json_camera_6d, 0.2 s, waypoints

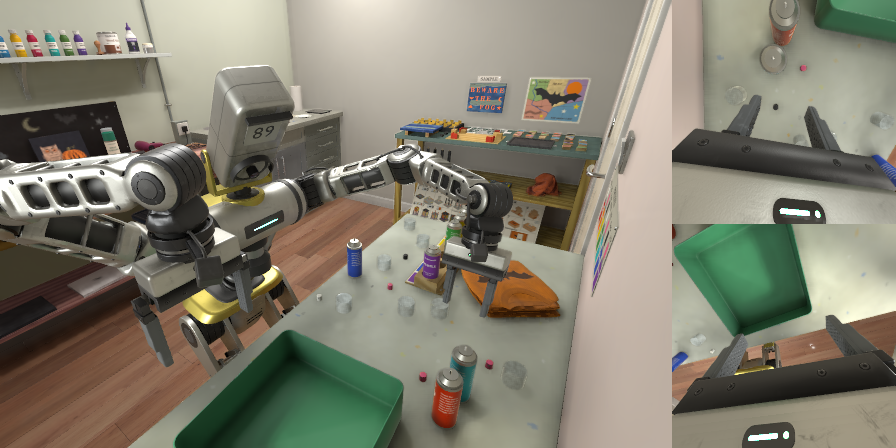R -170 137 455, 4 89 45, -64 37 -68, 110. L 256 156 675, -10 96 28, -80 -24 55, 62. Base. Camera 632, -4 -89 -45
{"right": {"position": [-0.170, 0.137, 0.455], "rotation": [0.771, 0.259, -0.582, -0.635, 0.370, -0.678], "gripper": 0.110}, "left": {"position": [0.256, 0.156, 0.675], "rotation": [-0.594, 0.165, -0.788, -0.798, -0.244, 0.551], "gripper": 0.062}, "base": [0.000, 0.000, 0.000]}

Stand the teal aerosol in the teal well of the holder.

{"right": {"position": [-0.170, 0.137, 0.455], "rotation": [0.771, 0.259, -0.581, -0.635, 0.371, -0.677], "gripper": 0.110}, "left": {"position": [0.242, 0.183, 0.638], "rotation": [-0.579, 0.152, -0.801, -0.809, -0.232, 0.541], "gripper": 0.062}, "base": [0.000, 0.000, 0.000]}
